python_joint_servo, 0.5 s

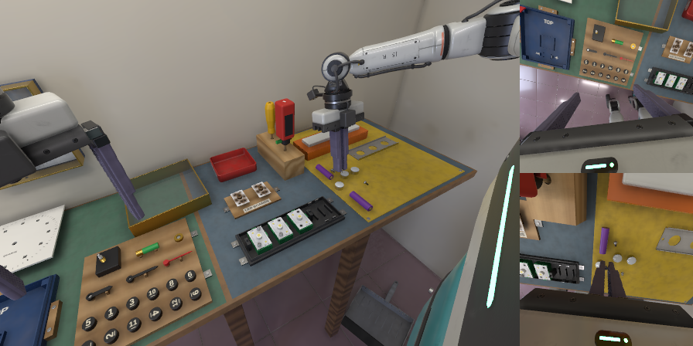R joints 82 70 -95 93 -83 87 -135, 393 -399 58, -22 10 -97, -38 -93 -1, 8. L joints 108 35 -96 93 -75 94 -122, 477 156 243, 0 0 -100, 0 -100 0, 128. Torso joints 391. Base. Camera 179 126 474, 56 -55 -62, -74 -66 -9
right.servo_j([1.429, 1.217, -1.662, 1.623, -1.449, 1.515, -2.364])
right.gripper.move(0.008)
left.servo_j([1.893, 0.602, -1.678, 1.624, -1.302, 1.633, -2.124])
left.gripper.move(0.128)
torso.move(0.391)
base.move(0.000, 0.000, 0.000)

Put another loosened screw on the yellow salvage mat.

right.servo_j([1.408, 0.941, -1.644, 1.012, -1.391, 1.659, -2.695])
right.gripper.move(0.000)
left.servo_j([1.894, 0.602, -1.678, 1.625, -1.302, 1.633, -2.122])
